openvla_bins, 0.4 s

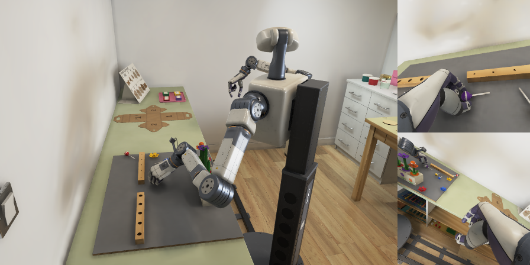R 226 -231 1817, 2 98 22, -99 6 -15, 17, tips 15 24 125, 15 70 125, 6 43 74, -10 40 66, -21 39 60. L -206 227 1392, -28 71 64, 86 -12 50, 13, tips 15 -26 125, 15 -63 126, 7 -44 74, -10 -40 66, -21 -39 59. Base. Camera 806, 1 -91 -41

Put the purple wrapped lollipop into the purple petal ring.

128 128 128 128 128 128 47 128 128 128 128 128 128 128 128 128 128 128 128 128 128 128 128 125 127 128 128 128 0 128 126 128 128 130 128 128 128 125 128 128 125 128 127 125 128 128 128
